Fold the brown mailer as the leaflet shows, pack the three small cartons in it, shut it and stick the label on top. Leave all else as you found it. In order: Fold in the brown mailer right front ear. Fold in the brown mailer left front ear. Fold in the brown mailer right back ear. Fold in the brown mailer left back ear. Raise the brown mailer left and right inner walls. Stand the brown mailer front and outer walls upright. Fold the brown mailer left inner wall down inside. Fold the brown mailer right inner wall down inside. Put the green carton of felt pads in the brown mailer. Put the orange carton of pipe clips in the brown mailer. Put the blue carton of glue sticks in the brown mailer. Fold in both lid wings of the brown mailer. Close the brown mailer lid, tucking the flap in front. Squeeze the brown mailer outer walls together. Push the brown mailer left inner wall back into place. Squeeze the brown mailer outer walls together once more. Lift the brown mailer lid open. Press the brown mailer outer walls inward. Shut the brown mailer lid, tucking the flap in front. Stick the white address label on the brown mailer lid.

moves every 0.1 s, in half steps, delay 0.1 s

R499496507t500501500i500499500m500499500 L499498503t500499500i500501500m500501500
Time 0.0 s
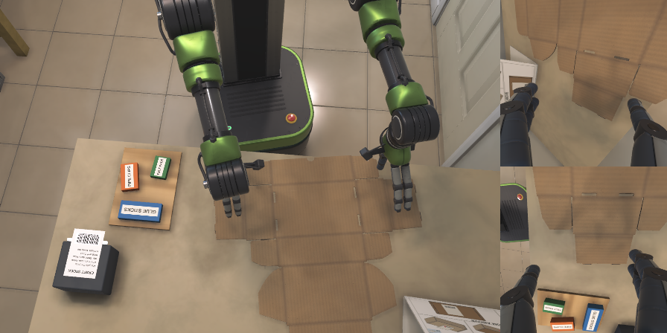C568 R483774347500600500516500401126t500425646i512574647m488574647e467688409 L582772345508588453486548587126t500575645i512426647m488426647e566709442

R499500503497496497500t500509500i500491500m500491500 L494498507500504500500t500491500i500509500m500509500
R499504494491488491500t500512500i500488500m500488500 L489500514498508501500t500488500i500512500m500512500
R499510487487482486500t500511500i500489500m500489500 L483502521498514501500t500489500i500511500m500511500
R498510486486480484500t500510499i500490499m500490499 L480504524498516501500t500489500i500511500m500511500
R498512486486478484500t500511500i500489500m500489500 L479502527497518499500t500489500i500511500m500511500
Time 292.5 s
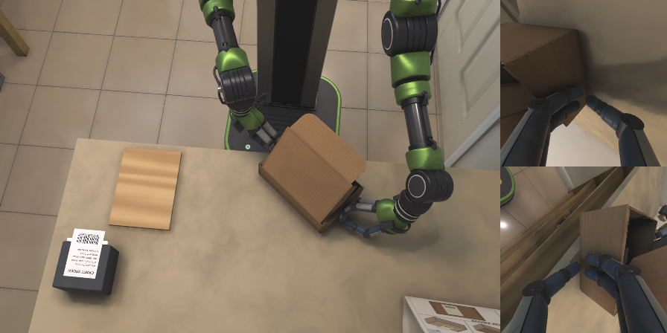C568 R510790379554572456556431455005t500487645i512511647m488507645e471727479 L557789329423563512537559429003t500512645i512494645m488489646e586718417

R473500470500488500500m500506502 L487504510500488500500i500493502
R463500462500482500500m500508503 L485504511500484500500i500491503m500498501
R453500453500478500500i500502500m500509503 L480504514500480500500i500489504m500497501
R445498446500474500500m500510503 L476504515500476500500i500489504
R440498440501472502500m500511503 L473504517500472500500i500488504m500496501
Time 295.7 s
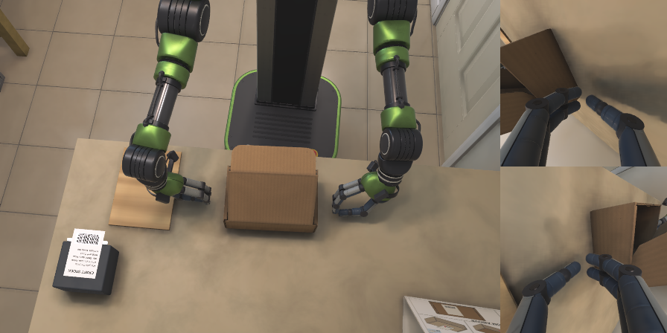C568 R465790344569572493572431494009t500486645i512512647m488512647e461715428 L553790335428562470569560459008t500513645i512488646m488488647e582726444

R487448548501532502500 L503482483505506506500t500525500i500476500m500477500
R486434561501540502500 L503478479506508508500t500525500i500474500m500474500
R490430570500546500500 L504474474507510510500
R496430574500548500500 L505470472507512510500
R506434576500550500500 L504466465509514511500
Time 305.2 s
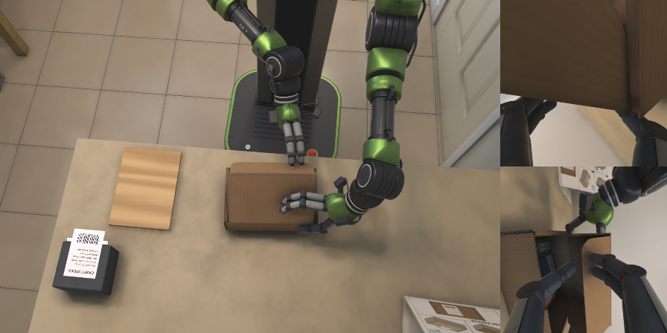C568 R524765358512516402503401484026t500477645i512519646m488522646e466727480 L523773325412547496546582465078t500548646i512453647m488452647e576719418

R503516501549500506500t500499500 L500500504496502500500t500499500
R501514502549500506500 L501502506493504499500
R501514502551500505500t500501500i500498500m500500501 L501502506491504500500t500500499
R501514502546498505500m500497501 L501502506491504500500
R502514504542498505500m500496501 L501502508487506500500
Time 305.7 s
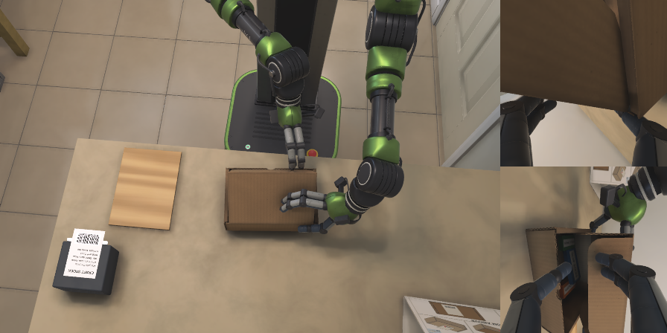C568 R524769359511551415507414450037t500474645i512525646m488531646e473727471 L523773326412547496545580459078t500547645i512453647m488452647e576720420

R502514504535500504500m500496501 L502502510485508500500t500501500
R502512504530500504500m500496501 L502502510482508499500
R501516506526500504500 L502502510482510499500
R501520513521500503500m500499502 L501504513479512498500
R500524515516500501500 L501504513477512497500
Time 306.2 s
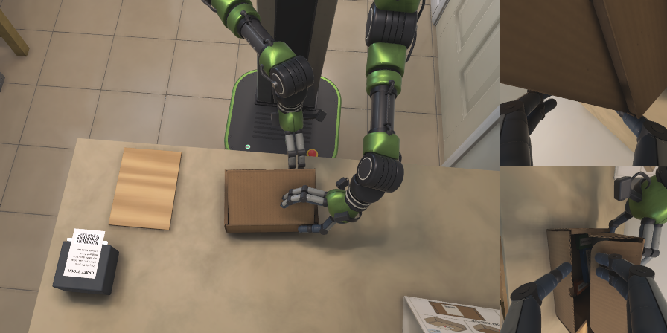C568 R524773360509567426509425434033t500474645i512524646m488524646e476727465 L524774327412547496542574448079t500548645i512453647m488452647e577721423

R499528518512500501500 L501506513473512499500t500501501
R500530520509500500500 L504506514471514500500
R500530520507500501500m500503501 L504508514471516498500
R500524515506500499500m500504501 L505506511475514498500
R500514509m500505501 Li500501500
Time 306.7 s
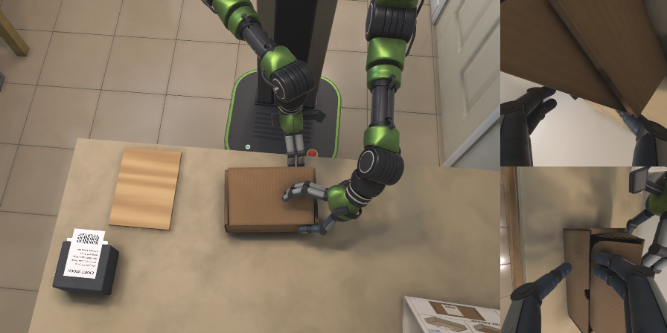C568 R524779364508572431510431429032t500474645i512524646m488522647e477727464 L524775329412547496537562431080t500549646i512452647m488452647e578723428

Rm500506501 L502502505491504500500t500496500i500504500m500503500
L500502504t500492500i500507500m500506500
Rm500507500 Lt500491499i500509500m500508500
Lt500494499i500508500m500504500
Rm500508501 L500502504t500496500
